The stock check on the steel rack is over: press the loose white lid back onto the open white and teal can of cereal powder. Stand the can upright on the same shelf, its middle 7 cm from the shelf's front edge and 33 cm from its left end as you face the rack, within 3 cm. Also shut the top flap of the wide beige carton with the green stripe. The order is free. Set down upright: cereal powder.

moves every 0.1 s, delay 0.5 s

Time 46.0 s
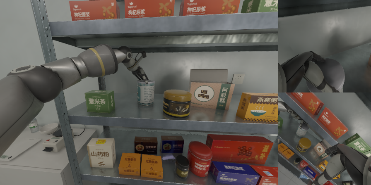C515 R573461295500600500509500600081t513490603i518589604m503590605r489590602l476588586e596478228 L512520389554584505492511401081t516514601i519417606m505399602r489400596l476411585e436513309

L481501473t500484503i499501500m498513503r500502501l500502501
L481501473t500490502i499497499m497511502r500501501
L482501475t500492502
L483501476t499495501i499496499m498511503r500502501
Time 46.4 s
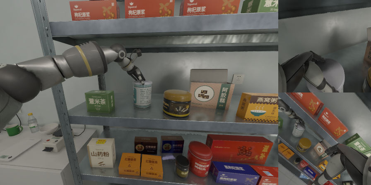C515 R573461295500600500509500600081t513490603i518589604m503590605r489590602l476588586e597478228 L505520380553584505492511401081t515515601i519418607m505400602r489400596l476411585e425512306

L485501478
L487501482
L491501488
Li500501500
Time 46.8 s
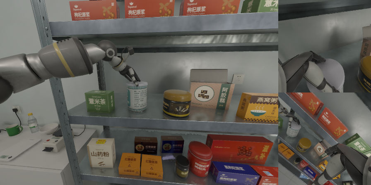C515 R573461295500600500509500600081t513490603i518589604m503590605r489590602l476588586e597478228 L498519369553585505492511401081t516514601i519418606m504400601r489400596l476411585e413512300

L500501499
hold
hold
L500500500500500500500t500497501i500499500m499505502r500501500l500501500
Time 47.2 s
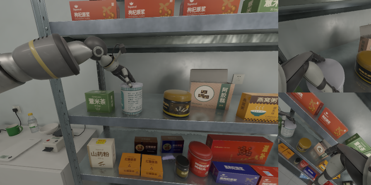C515 R573461295500600500509500600081t513490603i518589604m503590605r489590602l476588586e597478228 L492519360553585505493510401081t516515601i518415606m504399601r489400596l476411585e404513295

Lt501500500i500500501m500500501r500499500l500499500
Lt500501500i500499500m500499500
Lt500501500m500499499r500499499
Lt500501499r500499499
Lt500501499i500498499m500499498r500498498l500499500
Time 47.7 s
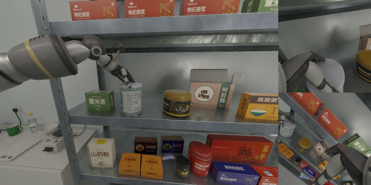C515 R573461295500600500509500600081t513490603i518589604m503590605r489590602l476588586e597478228 L491519360553585505493510401081t516515601i518416606m504400602r489400596l476411585e403514294

Lt500504497i500494497m500496496r500495496l500495497
Lt500507496i500484492m499495495r500492494l500490492
Lt501507495i499479486m499497496r501493495
Lt495503497i499485490m499501499r501497498l500494495
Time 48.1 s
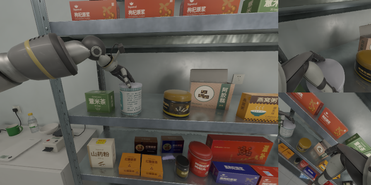C515 R573461295500600500509500600081t513490603i518589604m503590605r489590602l476588586e597478228 L491519360553585505493511401081t516517600i519415606m504398601r489399596l476410585e403514294

Lt496500499i499495495m500503501r501501500l500498498
Lr500502501
L500496500499500500500i500501501r500503502
L500490499r500503502
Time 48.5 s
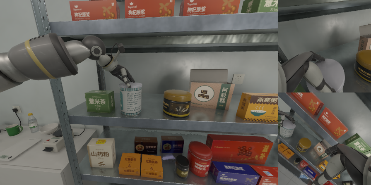C515 R573461295500600500509500600081t513490603i518589604m503590605r489590602l476588586e597478228 L491519360553585505493510401081t516521598i519411604m504395597r489394592l476407582e403514294

L500487493501500499500r500503502
L499491482504500499500r500503502
L497494471507500500500r500502502
L496496461509501500500
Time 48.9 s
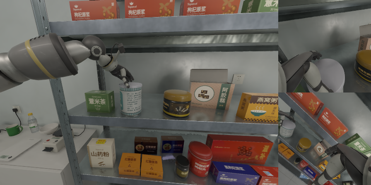C515 R573461295500600500509500600081t513490603i518589604m503590605r489590602l476588586e597478228 L491519360553585505493510401081t513524595i517397595m504396597r490392590l476401577e403514294

L496496455509502502500e479498478
L497495451508504505500e483495478
L498494452506506507500e487494481
L498495455505506507500
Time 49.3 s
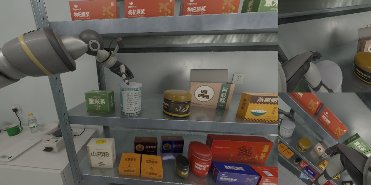C515 R573461295500600500509500600081t513490603i518589604m503590605r489590602l476588586e596478228 L491515356554584506493512401081t513524595i518398596m504397597r490396593l476401577e402512292

L497496462504505507500
L498497470503504506500
L499497481502503504500
L500499491
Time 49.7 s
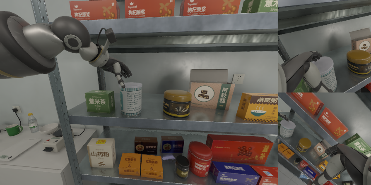C515 R573461295500600500509500600081t513490603i518589604m503590605r489590602l476588586e597478228 L490513338551584515489524404081t513524595i518398596m504397597r490397594l476401577e394512284

hold
hold
hold
R503506503504500500500
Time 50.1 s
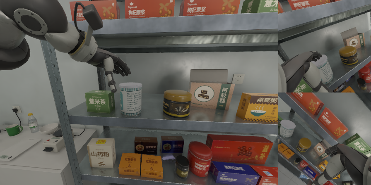C515 R573461295500600500509500600081t513490603i518589604m503590605r489590602l476588586e597478228 L488512322544588518480529407081t513524595i518398596m504397597r490397594l476401577e391510279

R506514506508500499500
R511522510512500498500
R513527513515499498500
R514531515518499498500
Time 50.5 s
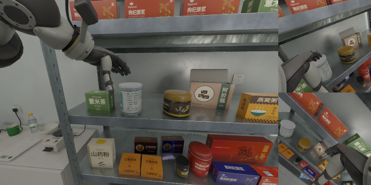C515 R573461295500600500509500600081t513490603i518589604m503590605r489590602l476588586e597478228 L488511319543588518478530407081t513524595i518398596m504397597r490397594l476401577e390510278

R514533516519499498500
R514534519519499498500
R514535524519500499500
R514534532518500500500
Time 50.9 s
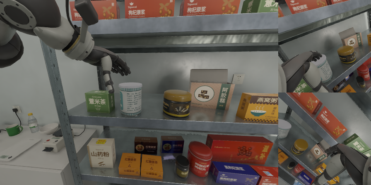C515 R577468299502599513509486599081t513490603i518589604m503590605r489590602l476588586e603483225 L488511319543588518478530407081t513524595i518398596m504397597r490397594l476401577e390510278

R513533540516501500500
R510529546513502500500e510521515
R507523550510502501500
R506518552507502502500
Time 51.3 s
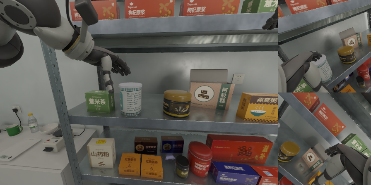C515 R583482307505591540507460591081t513490603i518589604m503590605r489590602l476588586e617499221 L488511319543588518478530407081t513524595i518398596m504397597r490397594l476401577e390510278

R505515554504502503500
R504513554504503503500
R504513554504503503500
R504513553504503503500
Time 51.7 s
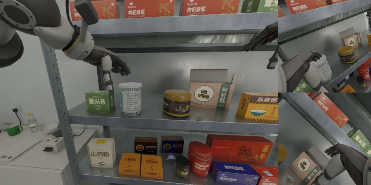C515 R588494325506581559508441580081t513490603i518589604m503590605r489590602l476588586e625512224 L488511319543588518478530407081t513524595i518398596m504397597r490397594l476401577e390510278

R504512549503503503500e487493535
R503510540503502503500
R502507530
R502503516502501501500
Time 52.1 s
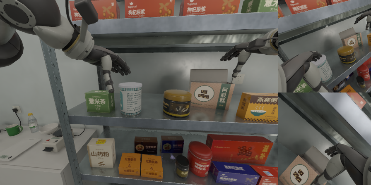C515 R590500348505577564514436576081t513490603i518589604m503590605r489590602l476588586e622507234 L488511319543588518478530407081t513524595i518398596m504397597r490397594l476401577e390510278

hold
R500500499
R500500499
hold
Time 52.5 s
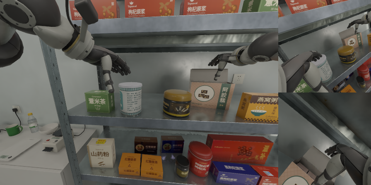C515 R592505368504574567519434573081t513490603i518589604m503590605r489590602l476588586e616503248 L488511319543588518478530407081t513524595i518398596m504397597r490397594l476401577e390510278

Rt515507502i501506498m500503500
Rt540533497i502517491m500513497r499506498l499501499
Rt550558483i503524485m500527490r498518492l497505497
Rt532575466i504526480m500527488r497522488l493510492
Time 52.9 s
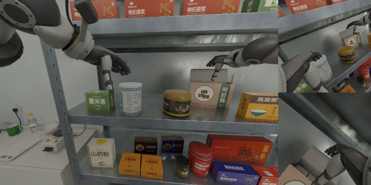C515 R592506370504573568519433572081t513490603i518589604m503590605r489590602l476588586e615503252 L488511319543588518478530407081t513524595i518398596m504397597r490397594l476401577e390510278

Rt499567462m500524484r497522484l492513488
Rt484543475i502508492m500513490l493512487
Rt486518490i500501499m501506495r499505496l496505495
Rt492506498i499492507m501498502l498502497
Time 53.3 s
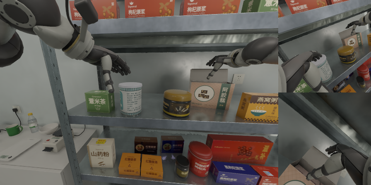C515 R592506370504573568520433572079t541507604i519599600m503598604r489594601l476588586e615503251 L488511319543588518478530407081t513524595i518398596m504397597r490397594l476401577e390510278

Rt498501500i498474513m500482511r501491507
Rt501498501i498458508m500461512r502472511l502486507
Rt504496502i498459497m500454503r503457506l505470507
Rt502497502m500463494r502460497l506462500
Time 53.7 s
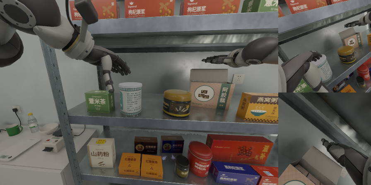C515 R592506370504573568520433572029t555582565i522620583m503627588r486618585l468600576e615503251 L488511319543588518478530407081t513524595i518398596m504397597r490397594l476401577e390510278

Rt502498501r501477494
Rt501499501i500497498l501489495
Rr500497498l500497498
R501500502l500498498
